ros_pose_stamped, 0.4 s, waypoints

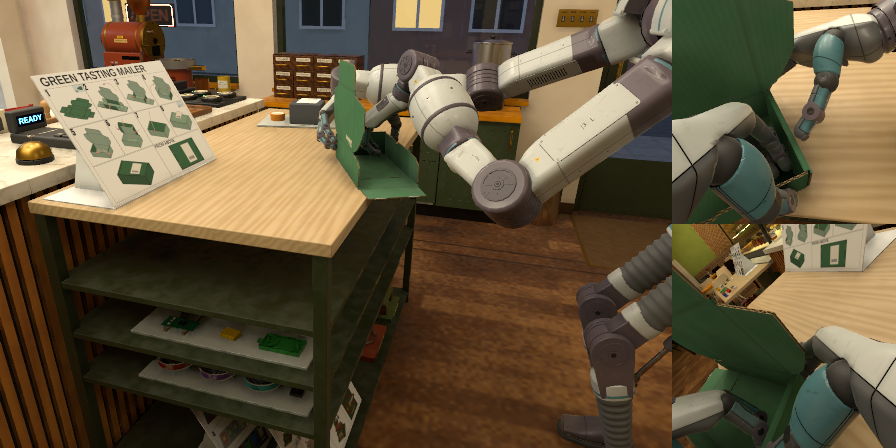R 835 -77 928, -71 52 -48, 67 70 -24, 100, tips 21 -2 153, 30 119 154, 6 117 155. L 738 -91 899, -9 -43 -90, -90 -36 26, 24, tips 21 -37 153, 30 -81 154, 6 -81 155. Base. Camera 469 1294 1240, 26 -88 -39, -96 -29 1
right_pose: {position: {x: 0.8349, y: -0.0770, z: 0.9284}, orientation: {x: -0.376, y: -0.774, z: -0.089, w: 0.502}}
right_gripper: {position: 0.1000}
right_thumb: {thumb_x: 0.0212, thumb_y: -0.0024, thumb_z: 0.1529}
right_index: {index_x: 0.0295, index_y: 0.1188, index_z: 0.1545}
right_middle: {middle_x: 0.0056, middle_y: 0.1174, middle_z: 0.1545}
left_pose: {position: {x: 0.7382, y: -0.0914, z: 0.8993}, orientation: {x: 0.820, y: -0.526, z: 0.081, w: 0.212}}
left_gripper: {position: 0.0238}
left_thumb: {thumb_x: 0.0210, thumb_y: -0.0366, thumb_z: 0.1526}
left_index: {index_x: 0.0298, index_y: -0.0808, index_z: 0.1540}
left_middle: {middle_x: 0.0058, middle_y: -0.0808, middle_z: 0.1548}
base: {forward: 0.0000, left: 0.0000, turn_left: 0.000}

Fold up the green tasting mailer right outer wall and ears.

right_pose: {position: {x: 0.8319, y: -0.0772, z: 0.9272}, orientation: {x: -0.372, y: -0.774, z: -0.089, w: 0.504}}
right_gripper: {position: 0.0969}
right_thumb: {thumb_x: 0.0208, thumb_y: -0.0027, thumb_z: 0.1529}
right_index: {index_x: 0.0295, index_y: 0.1185, index_z: 0.1545}
right_middle: {middle_x: 0.0055, middle_y: 0.1116, middle_z: 0.1543}
left_pose: {position: {x: 0.7393, y: -0.0908, z: 0.8994}, orientation: {x: 0.819, y: -0.527, z: 0.081, w: 0.213}}
left_gripper: {position: 0.0079}
left_thumb: {thumb_x: 0.0204, thumb_y: -0.0458, thumb_z: 0.1504}
left_index: {index_x: 0.0298, index_y: -0.0799, index_z: 0.1550}
left_middle: {middle_x: 0.0058, middle_y: -0.0802, middle_z: 0.1548}
base: {forward: -0.0001, left: 0.0001, turn_left: 0.000}
